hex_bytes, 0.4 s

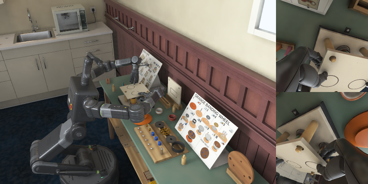R -31 985 1612, -74 -3 68, -6 100 -2, 9, tips 14 36 123, 23 59 124, 5 60 124, -10 43 56, -22 42 51. L -73 983 1786, -22 31 -93, -2 -95 -31, 9, tips 16 -37 123, 24 -60 124, 7 -61 125, -10 -43 56, -22 -42 51. Base. Camera 1120, -2 51 86, 100 4 0

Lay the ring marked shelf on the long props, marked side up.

800800800800800800DA67FE7D67FC80080D8028008177FF8008008008008008007FF7F7800800800800D728098327F58098038008027DA801800800800800800800800800800
